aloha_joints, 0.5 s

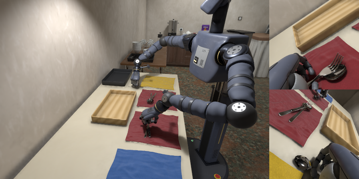R joints 67 77 -100 90 130 -43 -84, 434 -390 804, 0 0 -100, 36 93 0, 0, tips 18 37 106, 19 52 107, 7 43 69, -9 40 61, -21 40 56. L joints 52 54 -81 115 38 -50 54, 471 146 821, -8 -11 -99, -93 36 3, 8, tips 17 -30 106, 18 -64 108, 7 -43 74, -10 -41 65, -21 -39 59. Torso joints 708. Base. Camera 685 865 1409, -16 -88 -44, -98 18 -1
[0.908, 0.941, -1.416, 2.009, 0.658, -0.871, 0.940, 0.08, 0.017, -0.030, 0.106, 0.018, -0.064, 0.108, 0.007, -0.043, 0.074, -0.010, -0.041, 0.065, -0.021, -0.039, 0.059, 1.166, 1.341, -1.751, 1.565, 2.265, -0.753, -1.466, 0.00, 0.018, 0.037, 0.106, 0.019, 0.052, 0.107, 0.007, 0.043, 0.069, -0.009, 0.040, 0.061, -0.021, 0.040, 0.056, 0.708, 0.000, 0.000, 0.000]

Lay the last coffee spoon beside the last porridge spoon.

[0.915, 0.947, -1.411, 2.020, 0.669, -0.881, 0.938, 0.09, 0.017, -0.030, 0.106, 0.018, -0.063, 0.108, 0.007, -0.044, 0.075, -0.010, -0.040, 0.066, -0.021, -0.038, 0.059, 1.175, 1.349, -1.747, 1.576, 2.255, -0.761, -1.452, 0.00, 0.018, 0.040, 0.105, 0.020, 0.049, 0.106, 0.007, 0.044, 0.065, -0.010, 0.040, 0.059, -0.021, 0.040, 0.053, 0.708, 0.000, 0.000, 0.000]
